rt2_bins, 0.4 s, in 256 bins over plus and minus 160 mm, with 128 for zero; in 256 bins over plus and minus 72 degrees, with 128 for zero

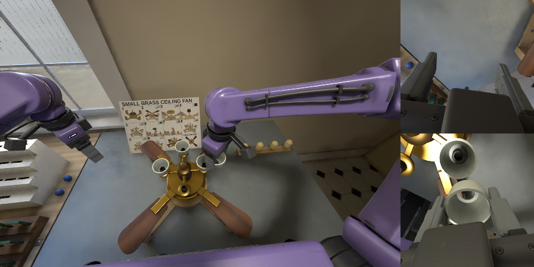R 356 -80 290, 0 -1 -100, 72 -69 1, 57. L 410 329 311, 0 0 -100, -70 -72 0, 81. Base. Camera 128 -7 673, 66 -6 -75, -9 -100 0

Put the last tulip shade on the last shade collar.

0 94 192 108 128 128 128 127 128 128 128 128 128 128 35 128 128 128
